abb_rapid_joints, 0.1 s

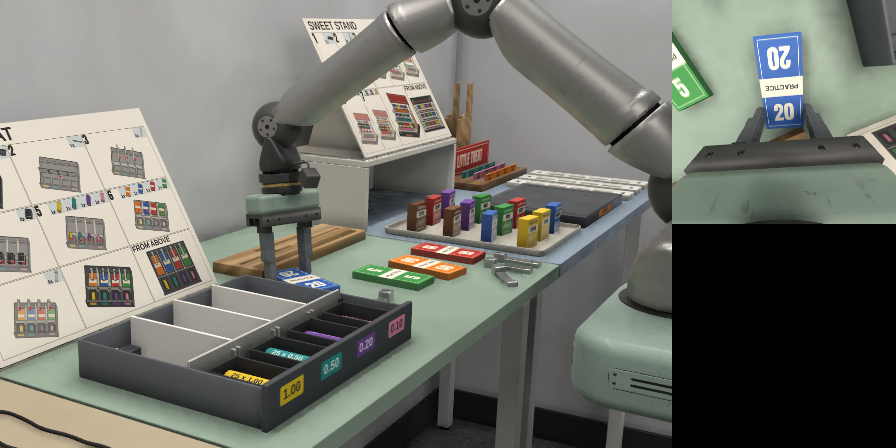R joints -7 46 4 82 2 60 31, 605 122 24, -14 6 -99, 37 93 0, 55. Torso joints 449. Base. Camera -153 1290 415, 49 -84 -22, -86 -50 2
MoveAbsJ [-7.5,46.0,4.4,82.0,2.1,59.5,31.2], vmax, fine, tool0;
g_MoveTo 55.2;
Set_torso [448.8];
Set_base [0.0,0.0,0.0];

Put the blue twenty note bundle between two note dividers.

MoveAbsJ [-8.1,43.1,4.7,81.7,1.8,62.0,30.9], vmax, fine, tool0;
g_MoveTo 45.2;
